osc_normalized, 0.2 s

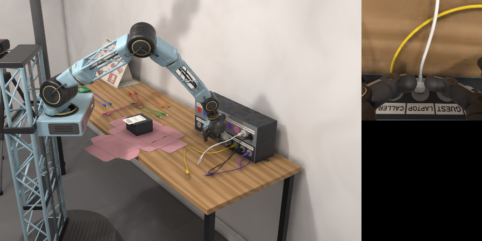R 843 74 56, 28 24 -93, -59 80 3, 10, tips 0 -19 159, 30 95 176, 0 14 161, -30 94 176. Base. Camera 611 -1929 1112, 1 91 -42, 100 -1 0

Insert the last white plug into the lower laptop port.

[0.017, 0.013, -0.009, 0.000, 0.000, 0.000, 1.00, 0.000, 0.000, 0.000, 0.000, 0.000, 0.000, 0.000, 0.000, 0.000, 0.000, 0.000, 0.000, 0.000, 0.000, 0.000]
